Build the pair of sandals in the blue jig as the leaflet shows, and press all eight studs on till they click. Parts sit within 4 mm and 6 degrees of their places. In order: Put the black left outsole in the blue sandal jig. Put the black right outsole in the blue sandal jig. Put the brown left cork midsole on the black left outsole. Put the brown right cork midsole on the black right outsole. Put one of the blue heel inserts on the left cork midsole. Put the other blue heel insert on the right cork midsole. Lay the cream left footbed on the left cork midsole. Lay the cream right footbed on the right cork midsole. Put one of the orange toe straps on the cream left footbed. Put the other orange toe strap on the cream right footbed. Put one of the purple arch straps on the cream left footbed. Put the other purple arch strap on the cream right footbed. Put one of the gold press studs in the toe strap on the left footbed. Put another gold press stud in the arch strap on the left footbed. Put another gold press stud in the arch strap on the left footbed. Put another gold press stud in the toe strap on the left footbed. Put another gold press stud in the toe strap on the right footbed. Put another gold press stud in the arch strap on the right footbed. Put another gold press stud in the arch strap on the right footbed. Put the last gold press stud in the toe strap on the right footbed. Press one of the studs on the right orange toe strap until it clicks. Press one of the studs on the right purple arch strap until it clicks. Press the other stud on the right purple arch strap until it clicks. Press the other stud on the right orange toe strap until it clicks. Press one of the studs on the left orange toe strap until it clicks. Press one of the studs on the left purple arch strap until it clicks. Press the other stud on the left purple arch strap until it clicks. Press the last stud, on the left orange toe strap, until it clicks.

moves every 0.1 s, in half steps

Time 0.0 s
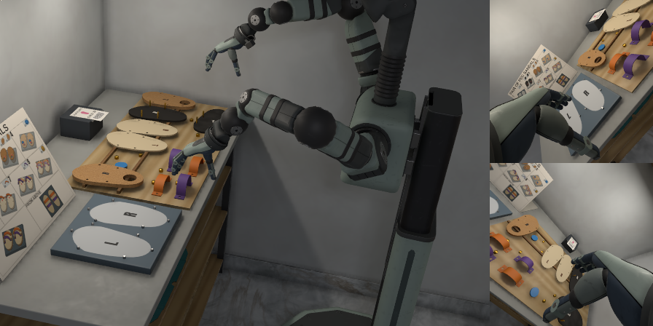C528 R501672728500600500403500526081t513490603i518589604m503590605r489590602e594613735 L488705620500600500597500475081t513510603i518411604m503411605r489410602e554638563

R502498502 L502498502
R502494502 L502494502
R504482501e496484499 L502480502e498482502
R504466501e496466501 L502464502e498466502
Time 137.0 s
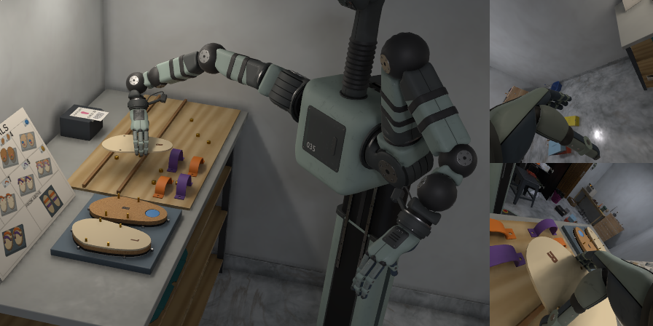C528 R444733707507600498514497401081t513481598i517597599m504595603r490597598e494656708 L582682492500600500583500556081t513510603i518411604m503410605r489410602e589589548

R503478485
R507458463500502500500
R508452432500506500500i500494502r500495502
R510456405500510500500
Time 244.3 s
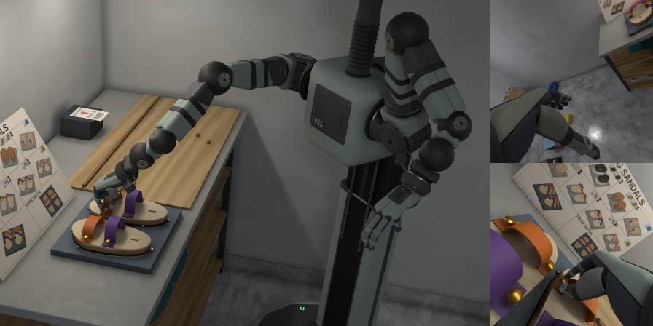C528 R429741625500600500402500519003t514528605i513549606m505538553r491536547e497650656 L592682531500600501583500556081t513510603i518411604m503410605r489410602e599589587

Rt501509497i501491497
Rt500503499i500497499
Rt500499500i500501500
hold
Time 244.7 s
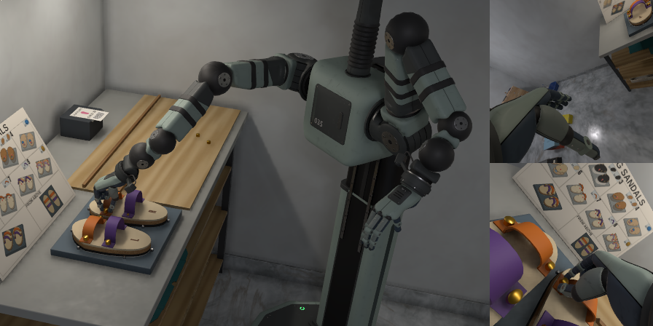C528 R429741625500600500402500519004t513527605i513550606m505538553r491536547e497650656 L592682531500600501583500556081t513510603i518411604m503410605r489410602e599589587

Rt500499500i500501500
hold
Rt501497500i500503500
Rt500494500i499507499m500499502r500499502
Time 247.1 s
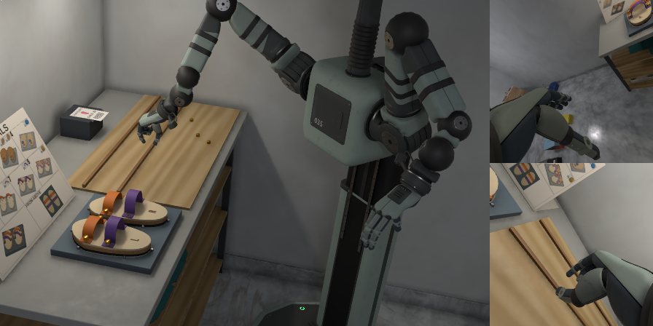C528 R448725699502599514402499519014t513521604i513558606m505537562r491534555e498615710 L592682531500600500583500556081t513510603i518411604m503410605r489410602e598589587

R535508626507502498500
R534508625508500499500
R535510624508500499500e526498555
R535514624507500498500e515496526
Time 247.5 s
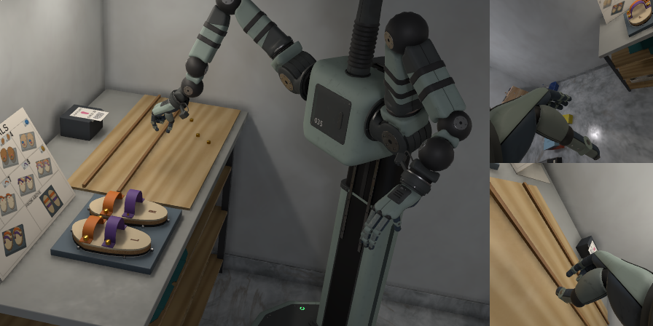C528 R457727730504598520402500519014t513521604i513558606m505537562r491534555e504614726 L592682531500600500583500556081t513510603i518411604m503410605r489410602e598589587

R535512624506500499500e504500508
R534512625507500500500e495510504
R534514625507500500500e496522522
R534518625506500499500e502532544
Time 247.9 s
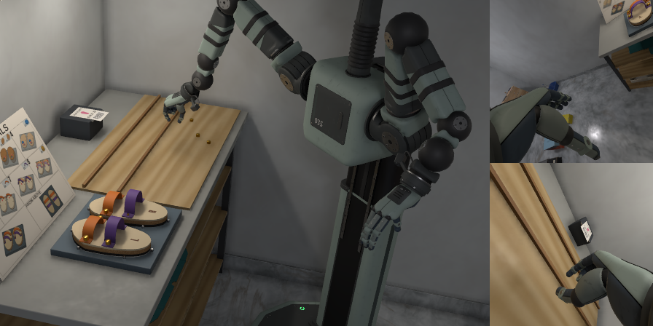C528 R464730757505597525402500519014t513521604i513558606m505537562r491534555e504617729 L592682531500600501583499556081t513510603i518411604m503410605r489410602e598589587

R535520624506500499500e506538552
R535522624507502500500e508544553
R533524622508502499500
R534530618507500498500
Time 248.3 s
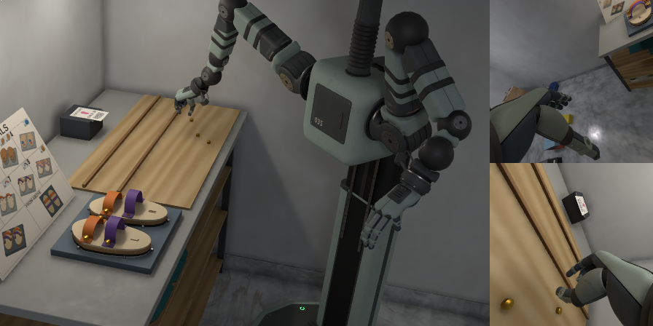C528 R471735784506595530402500519014t513521604i513558606m505537562r491534555e506626741 L592682531500600500583500556081t513510603i518411604m503410605r489410602e598589587

R533534612506500499500
R527536590504500501500
R519536562504500501500
R510522530
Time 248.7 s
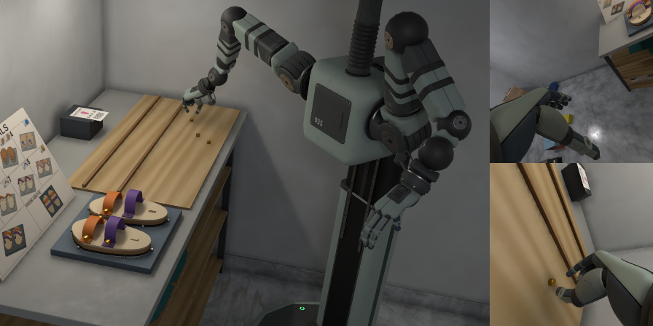C528 R476743804507594533402500519014t513521604i513558606m505537562r491534555e508639750 L592682531500600500583500556081t513510603i518411604m503410605r489410602e598589586

R504506508
hold
hold
hold
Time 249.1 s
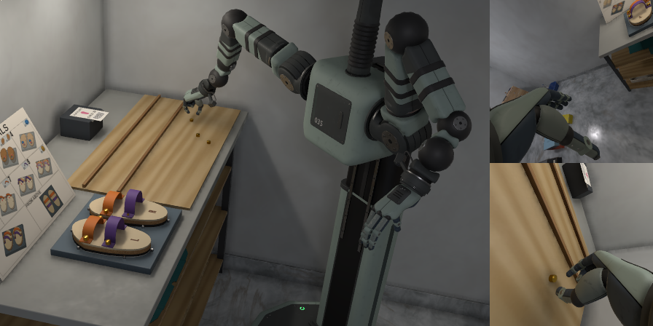C528 R476744805506594533402500519014t513521604i513558606m505537562r491534555e509641751 L592682531500600501583499556081t513510603i518411604m503410605r489410602e598589586

hold
R503498500
R504498498
hold
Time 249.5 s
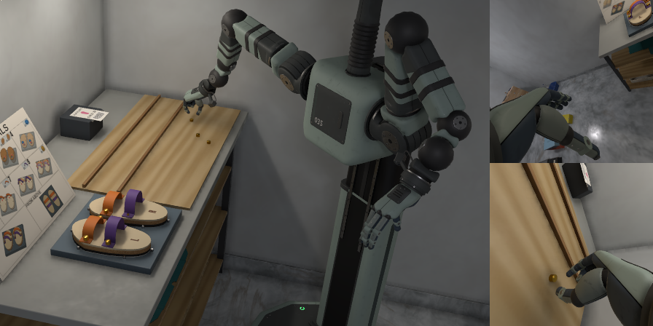C528 R476744805506594533402500519014t513521604i513558606m505537562r491534555e509640751 L592682531500600500583500556081t513510603i518411604m503410605r489410602e598589586

hold
hold
R497502500
R492508501
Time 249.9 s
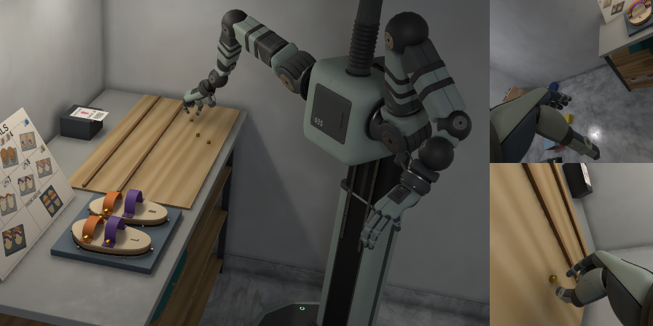C528 R476744805506594533402500519014t513521604i513558606m505537562r491534555e509641751 L592682531500600500583500556081t513510603i518411604m503410605r489410602e598589586

R494518501
R498526499502500501500
R501528498
R501526498
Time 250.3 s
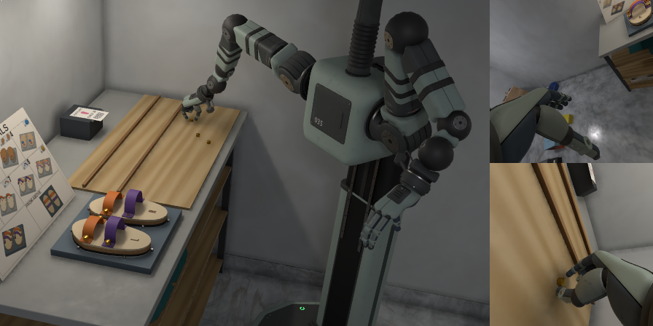C528 R475750805506594534402500519014t513521604i513558606m505537562r491534555e510645753 L592682531500600500583500556081t513510603i518411604m503410605r489410602e598589586

R503514500
R506506499i500501500
Rt500500501
hold
Ri500498500
R506502499t501503500i501495500
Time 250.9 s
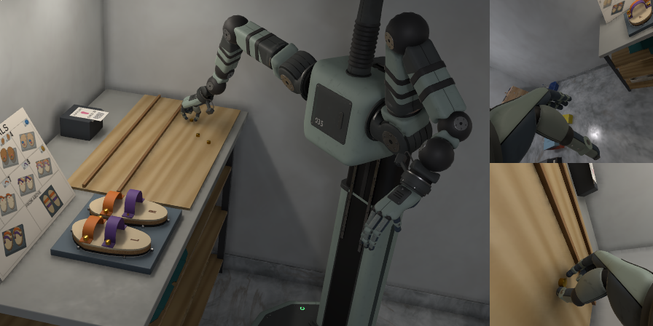C528 R475751805506594534402499519013t512522604i512557605m505537562r491534555e510646753 L592682531500600501583500556081t513510603i518411604m503410605r489410602e598589586

R508498499t501505500
Ri501494500
Rt500504500i500493500
Rt500504500i500493500
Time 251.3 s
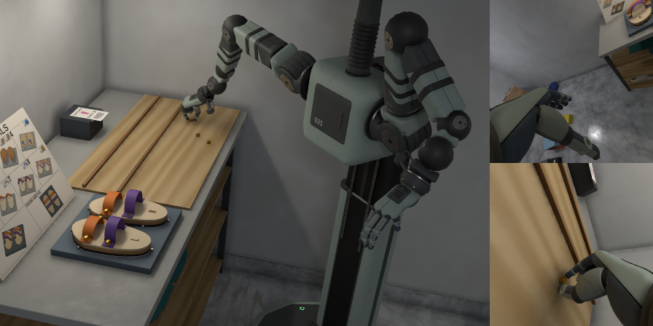C528 R475750805506594534402499519006t513527604i513553606m505537562r491534555e510645753 L592682531500600500583500556081t513510603i518411604m503410605r489410602e598589586

Rt500504500i501492499
Rt500504500i501491499
Rt500502499i501493498
Rt501507497i502489496m500500498r500500499
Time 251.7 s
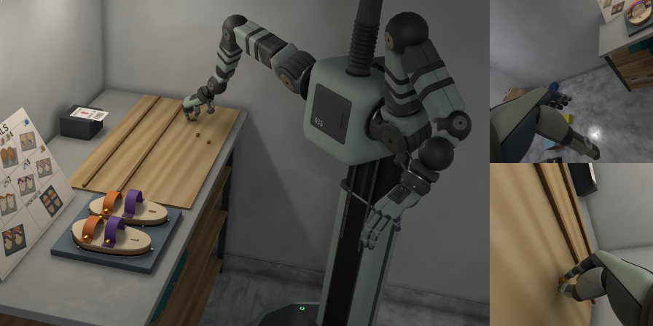C528 R475750805506594534402499519004t512527605i513550607m505537562r491534555e510645753 L592682531500600500583500556081t513510603i518411604m503410605r489410602e598589586

Rt501510496i502487495m500500497r500500497
hold
Rt501511497m500500497
R502496497r500500498
